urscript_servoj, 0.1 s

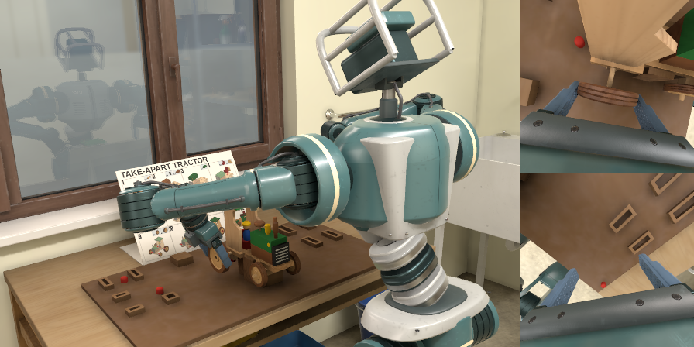R joints 104 48 -104 122 95 -81 12, 378 -169 164, 0 1 -100, 87 -50 0, 102. L joints 78 61 -94 105 100 -60 -51, 435 207 76, 1 -43 -90, -100 -2 0, 88. Torso joints 352. Base. Camera -710 852 640, 79 -55 -25, -58 -81 -4
servoj([1.8064, 0.8383, -1.8226, 2.1212, 1.6656, -1.4193, 0.2050]) # right
rq_move(18) # right
servoj([1.3691, 1.0641, -1.6471, 1.8364, 1.7517, -1.0491, -0.8868]) # left
rq_move(50) # left
set_torso([0.352])
set_base([0.000, 0.000, 0.0000])

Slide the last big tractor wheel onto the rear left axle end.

servoj([1.8065, 0.8392, -1.8225, 2.1223, 1.6658, -1.4192, 0.2053]) # right
servoj([1.3697, 1.0509, -1.6466, 1.8399, 1.7430, -1.0498, -0.8698]) # left
rq_move(73) # left
